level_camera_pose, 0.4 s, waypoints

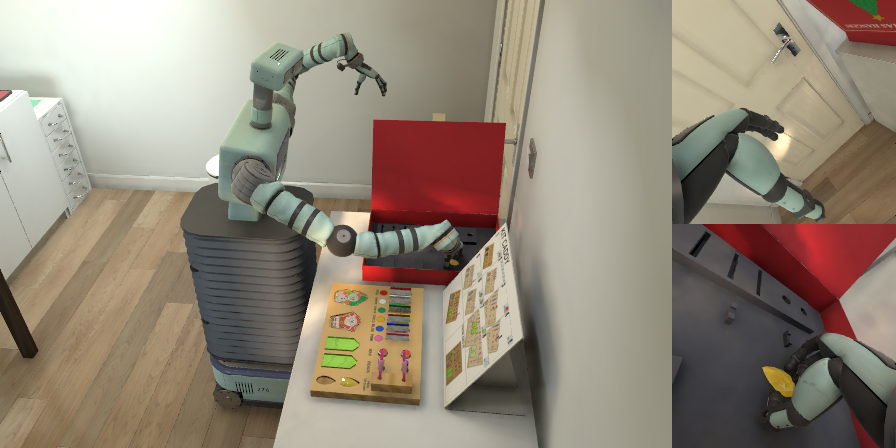R 313 1263 1494, 0 100 0, 64 0 76, 17, tips 14 18 91, 14 60 91, 5 36 62. L 86 968 2128, 0 100 0, -99 0 14, 81, tips 13 11 103, 18 -89 104, 4 -89 105. Base. Camera 1266, -2 59 81, 100 4 0
R578816624500600500564500576017t500500500i500500500m500500500 L522742782500600500401500514081t500500500i500500500m500500500 B500500500

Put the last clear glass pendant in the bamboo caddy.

R578816623500600500564500577010t501504500i501492500 Lt499499501
